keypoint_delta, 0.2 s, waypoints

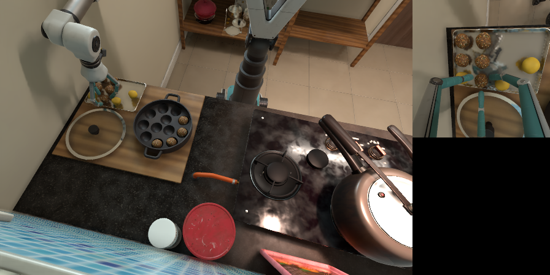R -405 712 546, -20 98 5, 75 19 -64, 45, tips 0 -29 200, 25 14 200, -25 14 199. Base. Camera 759, 2 89 46, 100 -2 0

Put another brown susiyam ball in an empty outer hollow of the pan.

R498507501509501493493497505t500505500i496497500m504498500
